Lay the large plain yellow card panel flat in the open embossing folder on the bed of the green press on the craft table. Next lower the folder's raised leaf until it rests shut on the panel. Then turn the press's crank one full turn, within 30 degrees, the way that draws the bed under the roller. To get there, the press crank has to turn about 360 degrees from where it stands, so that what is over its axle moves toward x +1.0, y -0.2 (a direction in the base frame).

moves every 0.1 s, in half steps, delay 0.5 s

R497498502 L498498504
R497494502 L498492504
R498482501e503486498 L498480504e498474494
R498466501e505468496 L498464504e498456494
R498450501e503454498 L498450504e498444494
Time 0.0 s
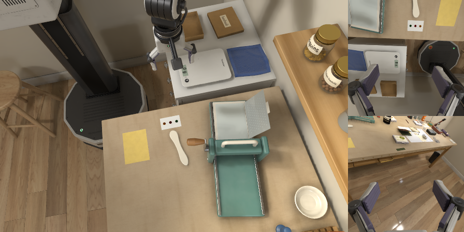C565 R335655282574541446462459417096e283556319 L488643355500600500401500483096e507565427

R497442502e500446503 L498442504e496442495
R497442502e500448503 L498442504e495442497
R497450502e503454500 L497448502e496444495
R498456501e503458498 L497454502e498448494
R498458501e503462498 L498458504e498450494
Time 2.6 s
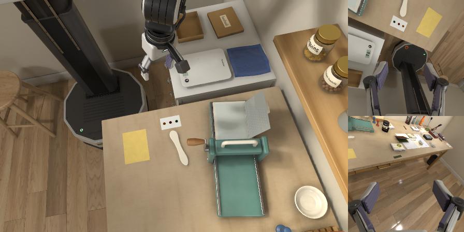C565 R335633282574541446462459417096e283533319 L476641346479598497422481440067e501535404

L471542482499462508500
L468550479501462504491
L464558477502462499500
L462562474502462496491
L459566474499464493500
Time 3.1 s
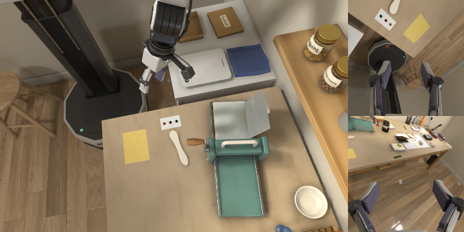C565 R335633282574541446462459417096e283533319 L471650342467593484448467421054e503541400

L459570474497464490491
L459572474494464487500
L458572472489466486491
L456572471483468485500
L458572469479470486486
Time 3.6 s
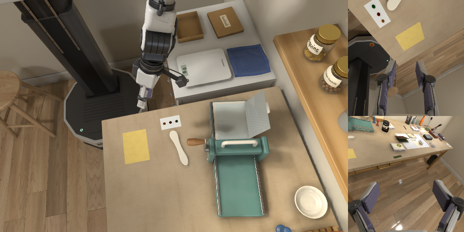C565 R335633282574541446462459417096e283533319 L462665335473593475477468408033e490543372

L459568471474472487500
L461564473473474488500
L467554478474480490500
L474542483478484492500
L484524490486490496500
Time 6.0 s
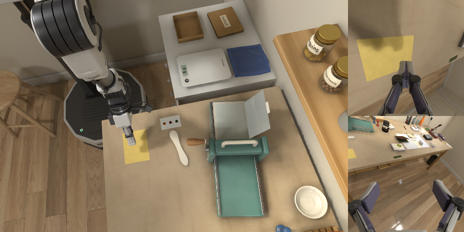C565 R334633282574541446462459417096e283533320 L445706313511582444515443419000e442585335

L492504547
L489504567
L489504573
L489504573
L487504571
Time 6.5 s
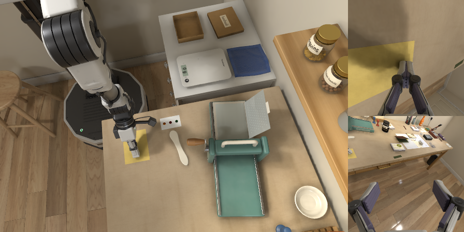C565 R334633282574541446462459417096e283533320 L446715308511582444515443419000e441592336

L489504570
L489504570
L489504570
L490504561
L494504541
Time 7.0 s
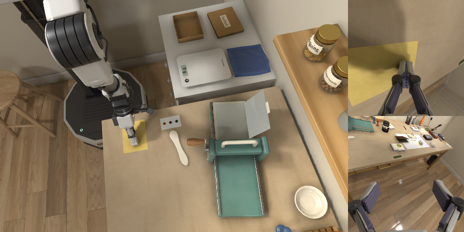C565 R334633282574541446462459417096e283533319 L443715323511582443515442420000e441595336

hold
hold
hold
L499480506497502500500
L499460511489502499521
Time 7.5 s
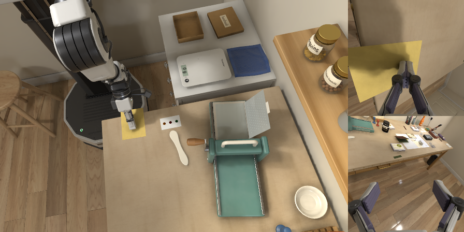C565 R334633282574541446462459417096e283533319 L441715338511581443515442420000e442599338

L494458535478502497500
L490474564471502495540
L487488584465502494523
L488494588464502493523
L491498579468504495500
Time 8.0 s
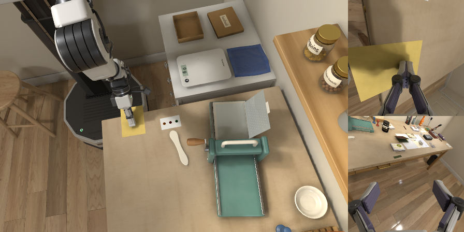C565 R334633282574541446462459417096e283533319 L440712339511581442514441421000e443598338

L491498563473504495500
L494498538483502498500
hold
hold
hold
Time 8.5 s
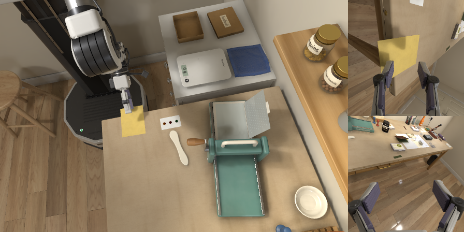C565 R334633282574541446462459417096e283533320 L438708356513563423510422438059e444619347

hold
L502520496
L503540488
L503540475
L504524463500500500497
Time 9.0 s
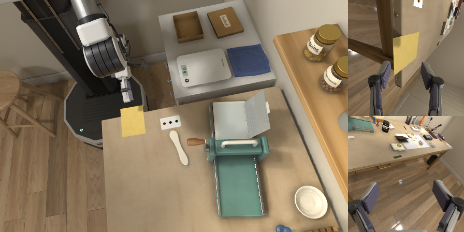C565 R334633282574541446462459417096e283533319 L437708362512555417508416446058e444626351

L505512455
L506502459500500500486
L503484475
L503466490500500500484
L500458500
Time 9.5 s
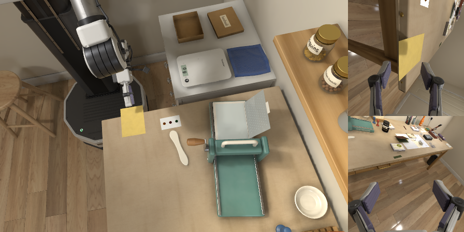C565 R334633282574541446462459417096e283533319 L438714358512554417508416446058e442627352

L500458500500500500486
L500460497
L502462499500500500483
L500472500
L500484503
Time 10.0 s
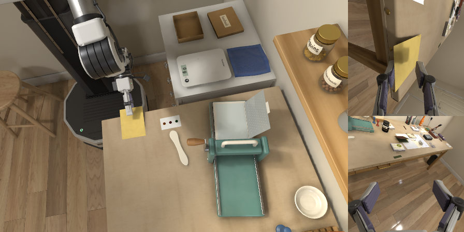C565 R334633282574541446462459417096e283533319 L439711351512554417508416446028e443621348

L501492502
L503490500
L509476495497500500500
L522462493494502499500
L552464492489504499500
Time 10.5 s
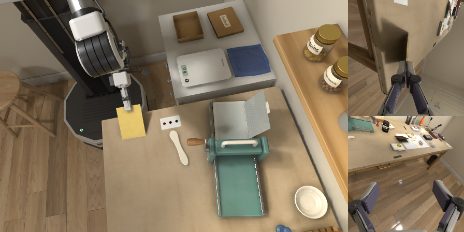C565 R334633282574541446462459417096e283533319 L439702351512555417508416446000e445615345

L576474496482508499500
L576482499482508499500
L560486501487506500500
L531492501
L508496501497502500500
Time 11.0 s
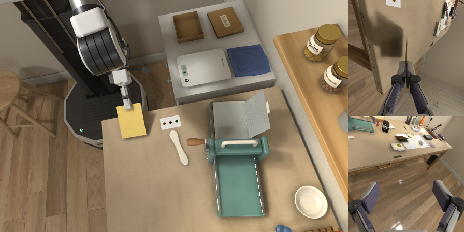C565 R334633282574541446462459417096e283533319 L442697349512553416507415448000e454610346

L497498500499500498500
hold
hold
L528498506497502500500
L559500510496502501500
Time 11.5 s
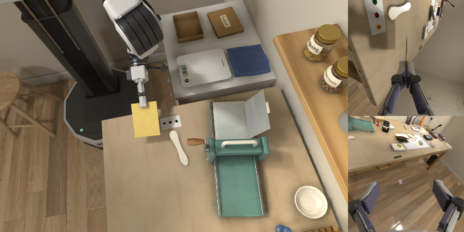C565 R335633282574541446462459417096e283533319 L456693349508544410505410457000e471607355

L587500510493502501500
L601500512493502501500
L608498514493504498500
L609498516493504498500
L608498514494502499500
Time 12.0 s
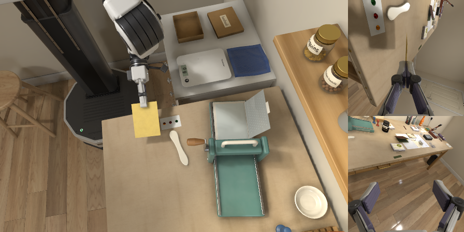C565 R334633282574541446462459417096e283533319 L460693349508542410504409458000e477606359

L607498513494502499500
L607498513492502499500
L607500513492502499500
L607500513493502498500
L607498513493502498500
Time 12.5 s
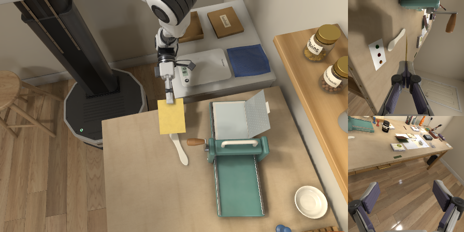C565 R335633282574541446462459417096e283533319 L486694352504536407502407464000e494601378

L607498513492500499500
L601498512492500499500
L581498510
L562498507496498498500
L532498502
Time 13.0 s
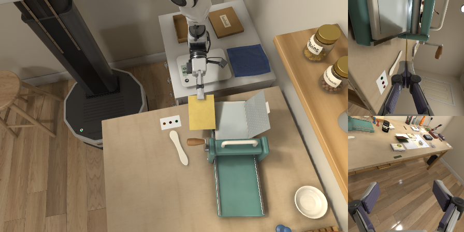C565 R335633282574541446463459417096e283533319 L515694355501530405501405470000e499604389

L508498501497498500500
hold
hold
L496498501
hold
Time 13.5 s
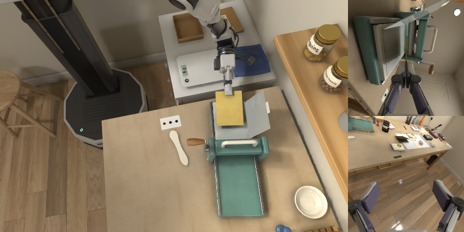C565 R335633282574541446463459417096e283533319 L537694358499525403500403475000e497614396

hold
L494496502
hold
hold
hold
L496510501
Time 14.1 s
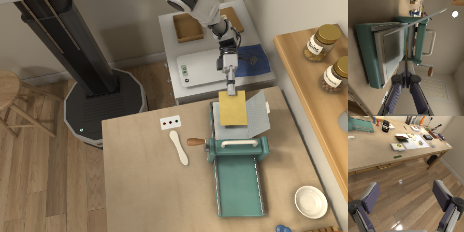C565 R335633282574541446462459417096e283533319 L537694357500524403500403476000e497615396

L494524502
L492526503
L495520504500498500511
L497514502
L497508502500500500529
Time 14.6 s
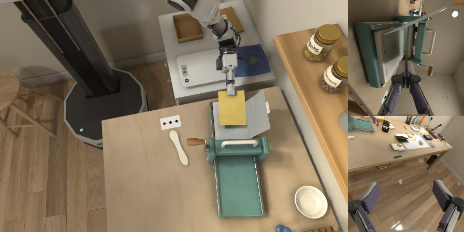C565 R335633282574541446462459417096e283533319 L537694357500524403500403476000e497615396

L497506502
L498506504500500500522
L498508504
L499506508
L497502522
